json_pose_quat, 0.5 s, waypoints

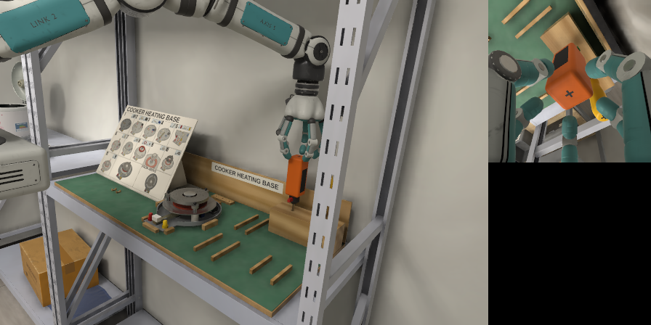R 688 -322 251, 0 0 -100, -1 -100 0, 60, tips 0 -38 147, 37 -12 147, 23 31 146, -22 31 146, -36 -12 147. Base. Camera -56 -703 451, 77 58 -28, 62 -78 6
{"arm": {"position": [0.688, -0.322, 0.251], "rotation": [0.000, -1.000, 0.006, -0.001], "gripper": 0.060, "thumb": [0.000, -0.038, 0.147], "index": [0.037, -0.012, 0.147], "middle": [0.023, 0.031, 0.146], "ring": [-0.022, 0.031, 0.146], "little": [-0.036, -0.012, 0.147]}, "base": [0.000, 0.000, 0.000]}

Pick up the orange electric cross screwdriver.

{"arm": {"position": [0.687, -0.322, 0.152], "rotation": [0.000, -1.000, 0.006, -0.003], "index": [0.037, -0.012, 0.146], "little": [-0.036, -0.012, 0.146]}}
